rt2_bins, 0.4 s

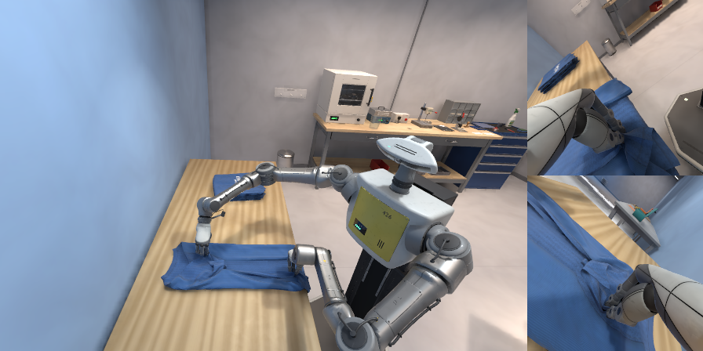R 696 -408 38, 8 -3 -100, 38 93 0, 0, tips 17 44 135, 26 56 136, 6 53 137, -11 52 132. L 334 -146 31, 3 8 -100, 38 92 8, 0, tips 17 -42 135, 26 -53 135, 6 -51 135, -11 -51 131. Base. Camera 854 423 963, -41 -76 -50, -90 44 7

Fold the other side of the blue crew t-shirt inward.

0 127 125 130 128 128 128 168 124 102 131 129 151 130 128 149 129 128 146 127 127 125 130 128 128 128 168 123 166 138 132 96 134 129 103 131 128 110 128 128 128 128
